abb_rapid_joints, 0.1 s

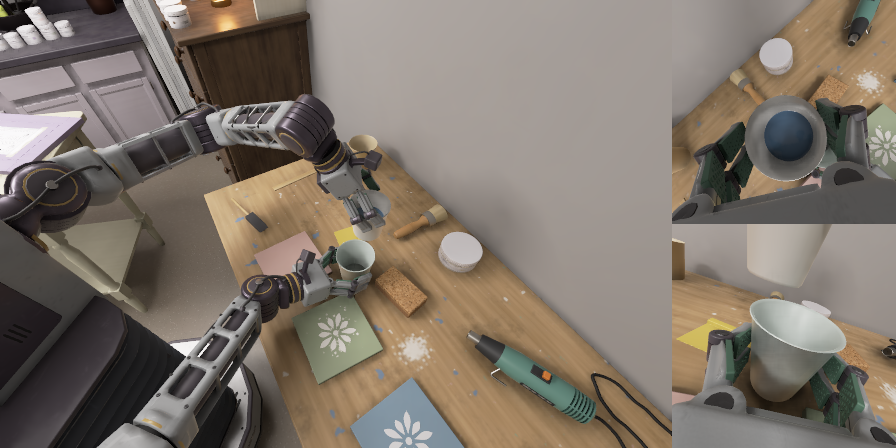R joints 82 -17 -111 69 -1 -42 -77, 572 411 41, 69 68 -26, 70 -71 2, 80. L joints 42 74 -22 112 64 -92 -138, 587 476 192, 49 15 -86, 29 -96 0, 86. Torso joints 300. Camera 645 44 672, -19 60 -78, 96 27 -2
T_ROB_R: MoveAbsJ [82.4,-17.5,-110.9,68.9,-0.6,-41.5,-77.2], vmax, fine, tool0;
T_ROB_R: g_MoveTo 79.8;
T_ROB_L: MoveAbsJ [42.4,73.8,-22.1,111.9,64.1,-91.9,-138.3], vmax, fine, tool0;
T_ROB_L: g_MoveTo 86.4;
Set_torso [299.9];

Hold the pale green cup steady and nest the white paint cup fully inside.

T_ROB_R: MoveAbsJ [82.4,-17.5,-110.9,68.9,-0.5,-41.5,-77.2], vmax, fine, tool0;
T_ROB_R: g_MoveTo 77.9;
T_ROB_L: MoveAbsJ [42.7,72.3,-22.7,116.5,64.8,-92.8,-137.8], vmax, fine, tool0;
T_ROB_L: g_MoveTo 84.0;
